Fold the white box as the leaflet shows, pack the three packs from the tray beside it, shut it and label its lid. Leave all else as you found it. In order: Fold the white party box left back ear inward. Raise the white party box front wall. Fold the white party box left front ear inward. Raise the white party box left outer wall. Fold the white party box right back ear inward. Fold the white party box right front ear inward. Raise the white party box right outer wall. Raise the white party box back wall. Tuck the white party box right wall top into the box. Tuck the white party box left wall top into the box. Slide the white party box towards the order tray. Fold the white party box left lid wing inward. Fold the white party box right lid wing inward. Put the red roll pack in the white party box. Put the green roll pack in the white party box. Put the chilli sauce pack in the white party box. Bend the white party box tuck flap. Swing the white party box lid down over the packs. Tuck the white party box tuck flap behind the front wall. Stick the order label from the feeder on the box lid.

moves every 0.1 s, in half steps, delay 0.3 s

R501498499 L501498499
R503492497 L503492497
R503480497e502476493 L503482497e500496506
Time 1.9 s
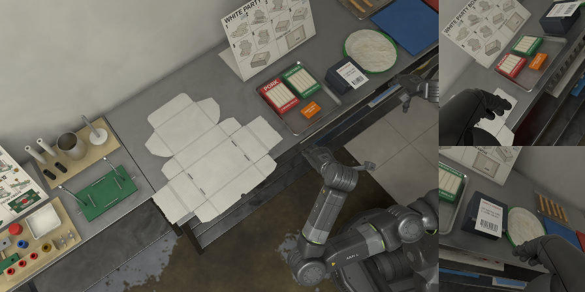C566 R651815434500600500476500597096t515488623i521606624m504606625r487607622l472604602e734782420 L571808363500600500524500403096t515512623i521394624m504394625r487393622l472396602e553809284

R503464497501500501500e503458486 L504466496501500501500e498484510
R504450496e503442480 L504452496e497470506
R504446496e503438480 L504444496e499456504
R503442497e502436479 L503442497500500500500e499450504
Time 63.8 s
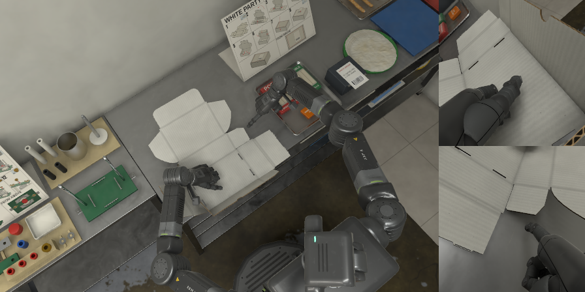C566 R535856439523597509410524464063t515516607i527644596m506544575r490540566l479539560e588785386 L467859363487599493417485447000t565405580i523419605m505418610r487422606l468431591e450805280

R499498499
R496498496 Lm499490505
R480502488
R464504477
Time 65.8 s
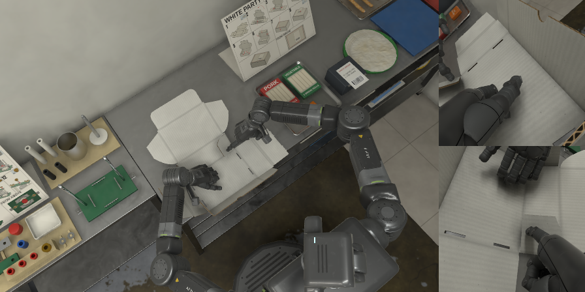C566 R514849405530595507408531477060t515516607i518638603m506544575r490540566l479539560e593780388 L467859363487599493417485446000t565405580i523419605m505415611r487422606l468431591e450805280

R579472532i511505494 Lm500490505
R584492538i505504495e568488498
R594504520499498501500i499503497e582492493
R605502493499498504500i496501500e605492485
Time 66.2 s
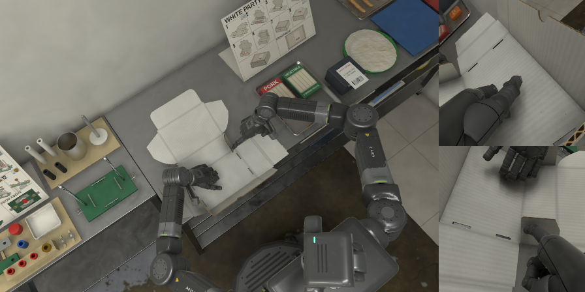C566 R525843409530595508408531478062t515516607i529641599m506544575r490540566l479539560e603777389 L467859363487599493417485446000t565405580i523419605m505416611r487422606l468431591e450805280

R609502466499498504500e615492475
R604504452499498504500i498499501e612490466
R591506436499498504500
R580512422499498504500
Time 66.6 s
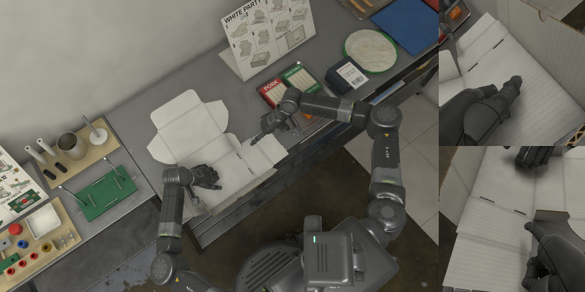C566 R545844410528596508407529476063t515516607i528644596m506544575r490540566l479539560e623775386 L467859363487599493417485446000t565405580i523419605m505416611r487422606l468431591e450805280

R575512413497498503500
R571512418497498503500
R545506448
R516502479 Lm501490504
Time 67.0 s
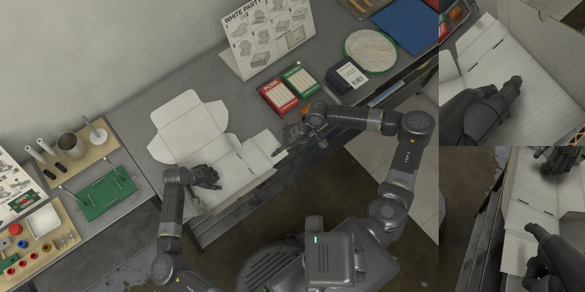C566 R561846397524597508407526475063t515516607i527643597m506544575r490540566l479539560e639774380 L467859363487599493417485446000t565405580i523419605m505416611r487422606l468431591e450805280

hold
hold
hold
hold
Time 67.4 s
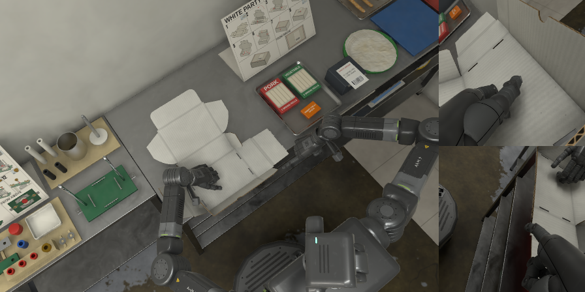C566 R569847388523597507407524474063t515516607i527643597m506544575r490540566l479539560e650772373 L467859363487599493417485446000t565405580i523419605m505416611r487422606l468431591e450805280

hold
R496500501
hold
hold
hold
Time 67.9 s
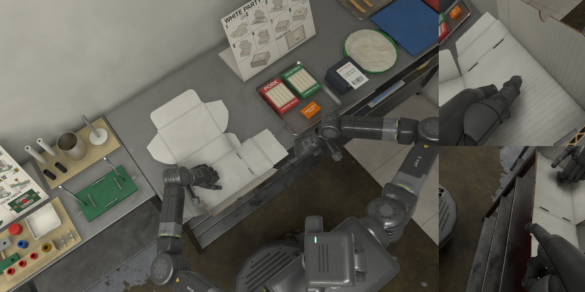C566 R569847388523597507407524474063t515516607i527643597m506544575r490540566l479539560e650772373 L467859363487599493417485446000t565405580i523419605m505416611r487422606l468431591e450805280

R472530485500496500500
R447558477500492500500 Lm500490503
R438550488
R445514515e449514528
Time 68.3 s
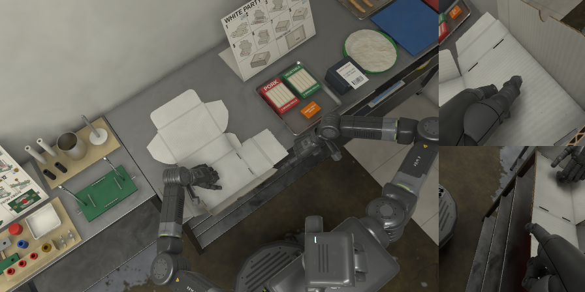C566 R568848388523597507407524474063t515516607i527643597m506544574r490540566l479539560e649772373 L467859363487599493417485446000t565405580i523419605m505416611r487422606l468431591e450805280

R449484533e454500525
R444468540e452496525 Lm500490504
R434464533500494500500
R425470520500488500500i499500500
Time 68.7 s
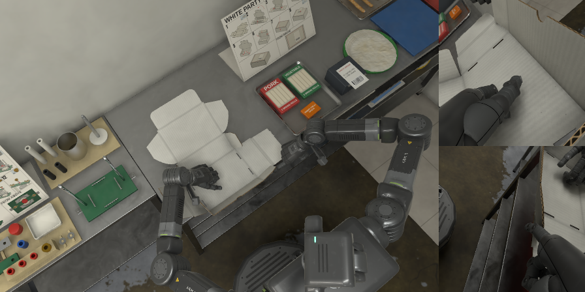C566 R555855389524597507408525471063t515516607i527643597m506544575r490540566l479539560e637777380 L467859363487599493417485446000t565405580i523419605m505416611r487422606l468431591e450805280

R417478503501478501500i498500500
R417490489501470501500i497500500
R424502476500464500500 Lm500490505
R435512465500462500500i498502498
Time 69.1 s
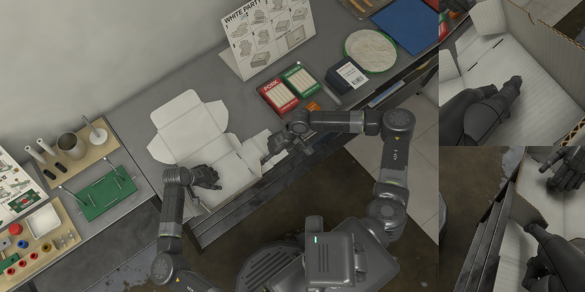C566 R541849393523597510410525463062t515516607i527641599m506544575r490540566l479539560e623778385 L467859363487599493417485446000t565405580i523419605m505416611r487422606l468431591e450805280

R457518461500466500500i500503498e449514505
R478518469500474500500i503503497e469506502
R504500501500500500500i506504495
R526478536500524500500i508503495 Lm500491505
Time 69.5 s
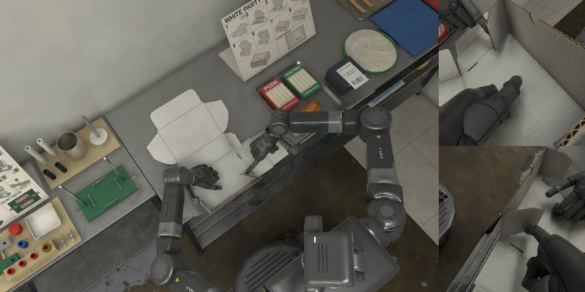C566 R528850388520597514421525444062t515516607i524641599m506544575r490540566l479539560e612781387 L467859363487599493417485446000t565405580i523419605m505416611r487422606l468431591e450805280

R554476550500534500500i507503496
R573486546499532501500i503500499
R583492548500532503500i497498503
R584492549499534504500i495497504
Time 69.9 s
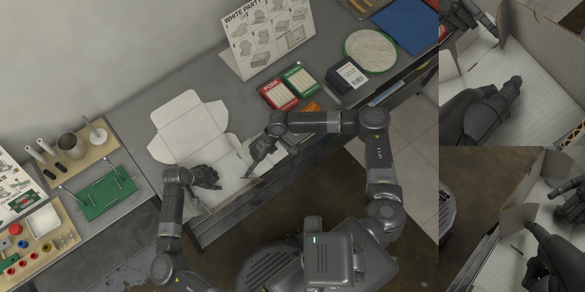C566 R530849390521597514419525446064t515516607i530646594m506544574r490540566l479539560e610780388 L467859363487599493417485446000t565405580i523419605m505415611r487422606l468431591e450805280

R587494547497536508500
R590502532496534513500i498499501e591482465
R599512516497532517500
R608520499497530523500i499500500
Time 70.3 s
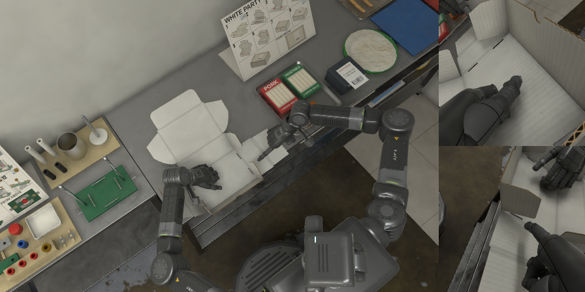C566 R549848401520598507407521470063t515516607i528644596m506544575r490540566l479539560e631777383 L467859363487599493417485446000t565405580i523419605m505416611r487422606l468431591e450805280

R609528489497528525500
R602534485497526525500
R579546487498520524500
R560558487500516525500
